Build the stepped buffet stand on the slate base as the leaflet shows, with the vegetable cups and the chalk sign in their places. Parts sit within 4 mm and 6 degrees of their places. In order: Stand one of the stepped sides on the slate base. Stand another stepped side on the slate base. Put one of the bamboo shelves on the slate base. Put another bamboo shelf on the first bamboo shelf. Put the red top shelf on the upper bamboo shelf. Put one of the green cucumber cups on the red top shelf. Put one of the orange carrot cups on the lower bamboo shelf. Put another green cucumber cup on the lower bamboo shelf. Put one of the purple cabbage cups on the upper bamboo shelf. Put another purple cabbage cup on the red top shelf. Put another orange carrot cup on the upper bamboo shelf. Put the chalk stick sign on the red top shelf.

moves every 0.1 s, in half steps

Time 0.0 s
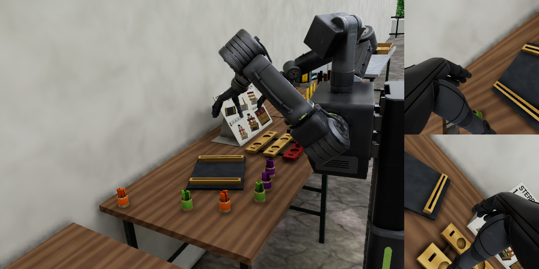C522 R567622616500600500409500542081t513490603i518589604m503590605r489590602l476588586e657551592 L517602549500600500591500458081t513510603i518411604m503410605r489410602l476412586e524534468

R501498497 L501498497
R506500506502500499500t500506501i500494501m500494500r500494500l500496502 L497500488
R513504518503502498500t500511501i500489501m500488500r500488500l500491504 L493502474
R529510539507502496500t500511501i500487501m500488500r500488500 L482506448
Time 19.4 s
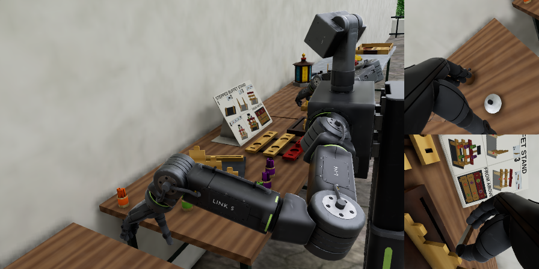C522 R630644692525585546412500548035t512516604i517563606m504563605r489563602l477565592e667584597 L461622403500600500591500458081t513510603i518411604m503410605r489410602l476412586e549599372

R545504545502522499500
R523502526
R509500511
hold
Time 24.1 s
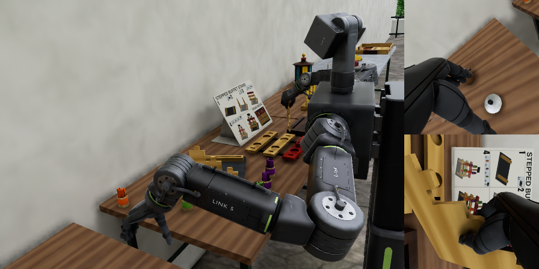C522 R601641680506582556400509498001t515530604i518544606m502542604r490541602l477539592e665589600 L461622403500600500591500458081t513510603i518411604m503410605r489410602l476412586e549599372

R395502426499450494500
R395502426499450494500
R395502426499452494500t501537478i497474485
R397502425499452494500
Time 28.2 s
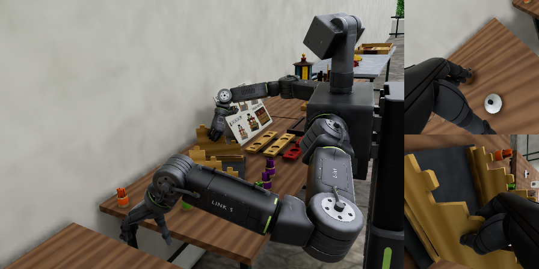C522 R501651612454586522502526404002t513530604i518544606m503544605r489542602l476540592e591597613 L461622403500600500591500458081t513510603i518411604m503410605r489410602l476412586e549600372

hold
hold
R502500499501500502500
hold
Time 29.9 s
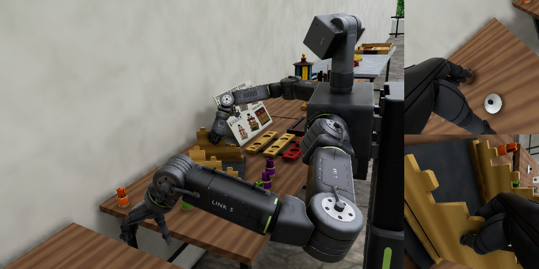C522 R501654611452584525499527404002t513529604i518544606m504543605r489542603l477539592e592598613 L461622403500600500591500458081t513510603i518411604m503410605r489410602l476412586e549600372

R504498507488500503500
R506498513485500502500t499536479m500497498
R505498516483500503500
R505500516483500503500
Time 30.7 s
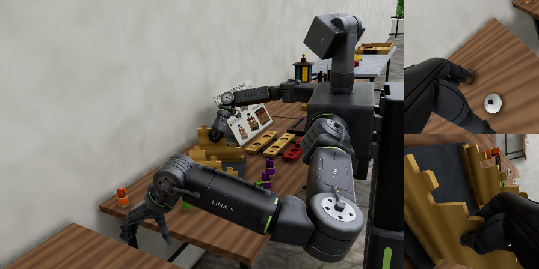C522 R502654615449586509498510400002t513529604i518544606m504544605r490542603l477539591e592602613 L461622403500600500591500458081t513510603i518411604m503410605r489410602l476412586e549600372

R503508512487500501500
R504510510
R503512505
R503512501
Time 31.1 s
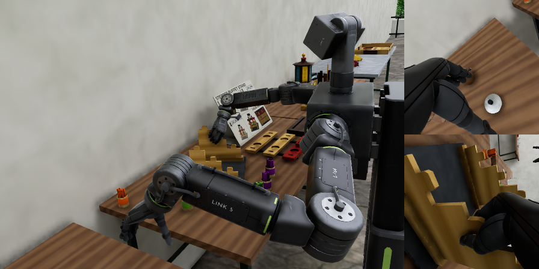C522 R502656616449586505498505400002t513529604i518544606m504544605r490542603l477539591e590604612 L461622403500600500591500458081t513510603i518411604m503410605r489410602l476412586e549600372

R503512501
R503512501
R503514501
hold
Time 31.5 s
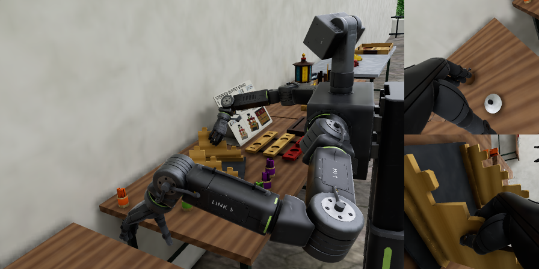C522 R502658616449586505498505400002t512529604i518544606m504544605r490542603l476539591e590605612 L461622403500600500591500458081t513510603i518411604m503410605r489410602l476412586e549600372

hold
R503506501m500497499r500497499
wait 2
Rt499527488i498480490m500498499r500498499l502497499
Rt499508498i500494498m500499500r500499500l501499500
R503504501t500499500i500501500m500501500r500501500l500501500
R501502502t500499500i500502500m500502500r500502500l500502500
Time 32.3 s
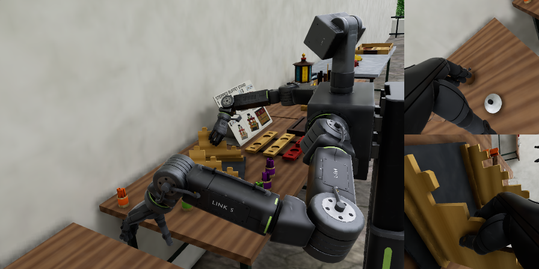C522 R502658616449586505498505400005t512527605i518545606m504544605r489542603l476539592e590605612 L461622403500600500591500458081t513510603i518411604m503410605r489410602l476412586e549600372

R501500502t500499500i499502500m500503500r500503500l499502500
R503494501t500499500i500502500m500503500r501503500l500503500
R503484501t500495499i500509500m500506500r501507500l500507500
R506468501t500491499i500513499m500511500r500515499l500519500
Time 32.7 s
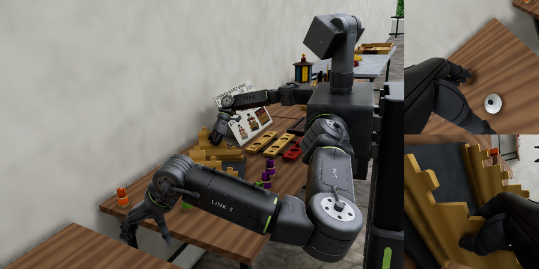C522 R502658616449586505498505400011t512525605i518549606m504548605r490546603l476543592e590605612 L461622403500600500591500458081t513510603i518411604m503410605r489410602l476412586e549600372

R511438503497506499500t500487500i500516499m500513500r500519499l500520500e518466510
R520412506496514498500t500485500i500516499m500515500r500520499l501521500
R537414510493526497500t500484500i500516499m500516500r500513501l501517500
R552434515489536497500t500483500i500517500m500519500r500516500l500517498
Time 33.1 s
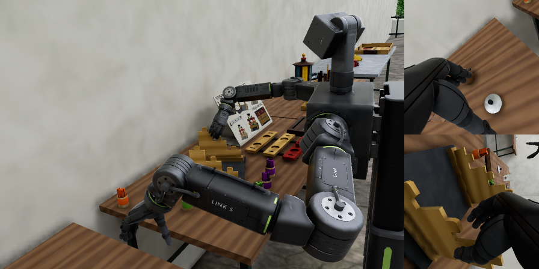C522 R505646617450586507491503400047t512508604i518569605m504566605r489569602l476570592e596598614 L461622403500600500591500458081t513510603i518411604m503410605r489410602l476412586e549599372

R561464519486542497500t500483499i500515500m500520500r500518500l501515495
R563486522485544495500t500490500r500513499l501510496
R563502522485544495500i500505500r500507499
R563512522487544494500
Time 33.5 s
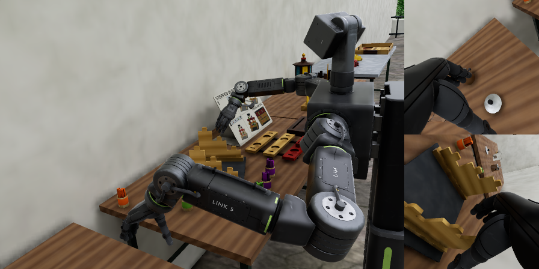C522 R515642621455588513466496406080t512493604i518584605m504585605r489585602l477584588e611596617 L461622403500600500591500458081t513510603i518411604m503410605r489410602l476412586e549599372

R565516521487546494500i500501500r500501500
R564520519487546494500
R564520519485546495500
R562520520485546495500
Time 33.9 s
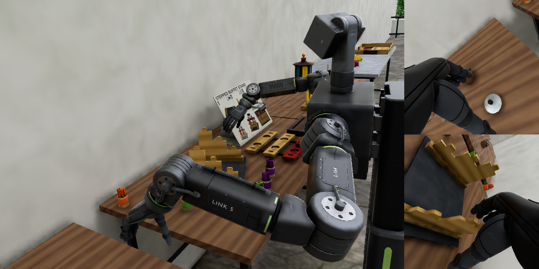C522 R526645625462591517441491420080t512493604i518585605m504586605r489586602l477585587e624596617 L461622403500600500591500458081t513510603i518411604m503410605r489410602l476412586e549599372

R563520522485546495500
R563520522487544494500
R563520522487544494500
R563520522487546494500
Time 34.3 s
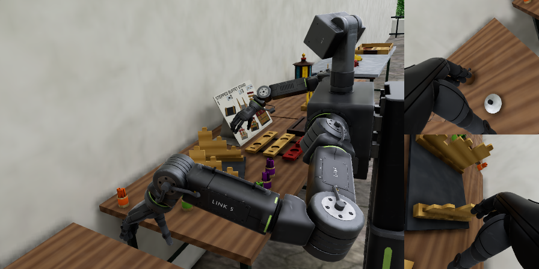C522 R537649629470594519422487439080t512493604i518585605m504586605r489586602l477585587e635594615 L461622403500600500591500458081t513510603i518411604m503410605r489410602l476412586e549599372

R563520522488546496500
R563520522488546496500
R563520522487544494500
R562520520487546494500
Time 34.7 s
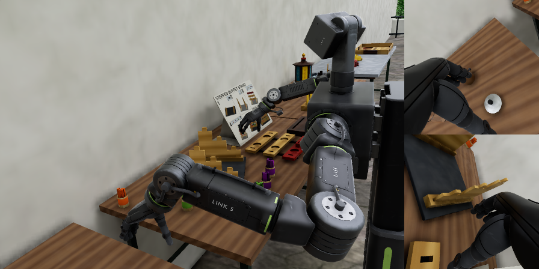C522 R548652633478596518408486464080t512493604i518585605m504586605r489586602l477585587e645592612 L461622403500600500591500458081t513510603i518411604m503410605r489410602l476412586e549599372

R563520522487546494500
R561520523488546496500
R561520523487544494500e536490482
R561520523487546494500e536490482
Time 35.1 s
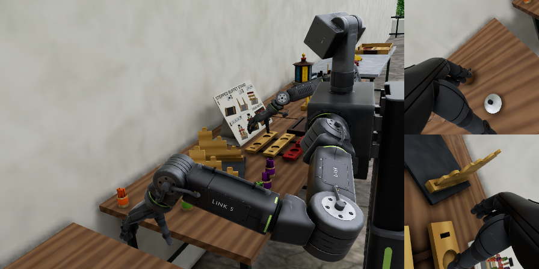C522 R558656637486598516401487491080t512493604i518585605m504586605r489586602l477585587e651589609 L461622403500600500591500458081t513510603i518411604m503410605r489410602l476412586e549599372

R563520522487546494500e533492482
R563520522488546496500
R564520524486546497500
R564520524485546495500
